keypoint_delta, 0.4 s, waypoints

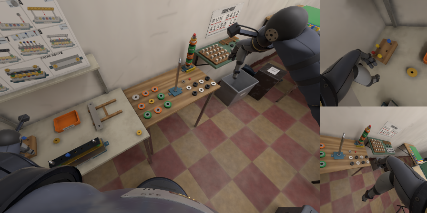R 294 333 432, 0 100 0, 18 0 98, 96, tips 15 -12 123, 21 106 124, 4 106 125, -13 107 122, -28 104 102. L -621 618 169, 2 100 0, 100 -2 3, 26, tips 15 -26 124, 23 -68 125, 6 -68 125, -10 -41 65, -22 -39 59. Base. Camera 1521, 0 82 58, 100 0 0

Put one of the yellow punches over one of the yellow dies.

R500500500 L377521534491501500500499501t500500500i500500500m500500500r500501500l500500500 B500500500
